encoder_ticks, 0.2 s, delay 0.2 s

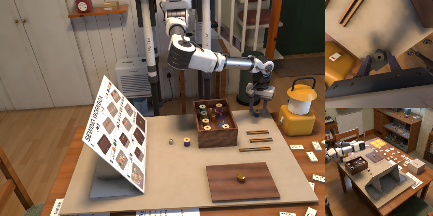R joints 6 87 -110 113 80 -73 -41, 520 330 58, 0 0 -100, -50 -86 0, 44. Torso joints 690. Base. Camera 1531 -43 789, -83 -5 -56, 1 100 -9
2118,3042,800,3338,2953,1218,1585,44,690,0,0,2048

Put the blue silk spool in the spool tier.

2116,3033,790,3332,2942,1224,1586,39,690,0,0,2048
